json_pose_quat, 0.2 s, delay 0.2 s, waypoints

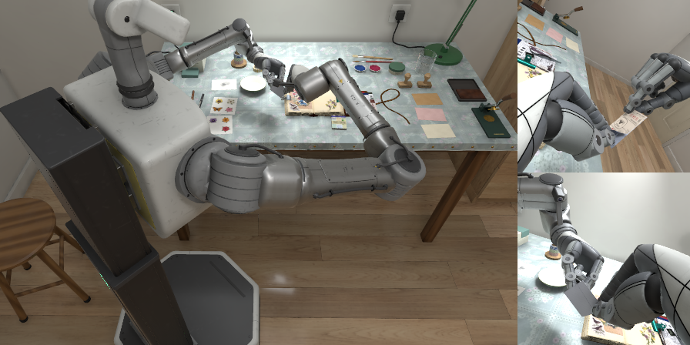R 593 86 929, 8 44 -89, 78 53 33, 0, tips 18 49 134, 17 59 135, 7 48 68, -11 46 60. L 600 153 902, -67 -67 -33, -73 68 11, 0, tips 18 -48 133, 18 -58 135, 7 -48 68, -11 -46 60. Camera -190 -584 1666, 46 48 -75, 71 -70 0
{"right": {"position": [0.593, 0.086, 0.929], "rotation": [0.065, -0.431, -0.872, -0.223], "gripper": 0.000, "thumb": [0.018, 0.049, 0.134], "index": [0.017, 0.059, 0.135], "middle": [0.007, 0.048, 0.068], "ring": [-0.011, 0.046, 0.060]}, "left": {"position": [0.600, 0.153, 0.902], "rotation": [0.548, 0.355, -0.733, 0.190], "gripper": 0.000, "thumb": [0.018, -0.048, 0.133], "index": [0.018, -0.058, 0.135], "middle": [0.007, -0.048, 0.068], "ring": [-0.011, -0.046, 0.060]}}

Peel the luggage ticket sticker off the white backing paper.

{"right": {"position": [0.593, 0.083, 0.930], "rotation": [0.066, -0.432, -0.872, -0.219], "thumb": [0.021, 0.071, 0.123], "index": [0.024, 0.030, 0.120]}, "left": {"position": [0.606, 0.161, 0.902], "rotation": [0.547, 0.357, -0.733, 0.190], "thumb": [0.019, -0.078, 0.116], "index": [0.027, -0.018, 0.108], "ring": [-0.011, -0.046, 0.061]}}
